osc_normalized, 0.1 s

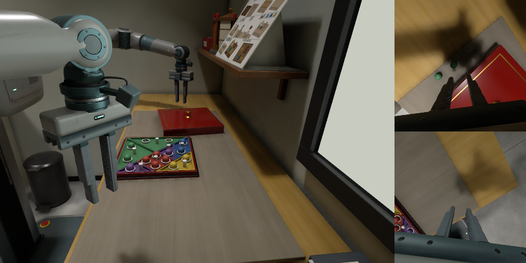R 470 -440 970, 0 0 -100, -64 -76 0, 31. L 664 438 894, 0 0 -100, 86 -50 0, 36. Base. Camera 598 -800 1247, 12 91 -40, 99 -12 4

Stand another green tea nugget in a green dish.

[0.000, 0.000, 0.000, 0.000, 0.000, 0.000, 0.52, 0.004, 0.034, -0.027, 0.000, 0.000, 0.000, 0.44, 0.000, 0.000, 0.000]
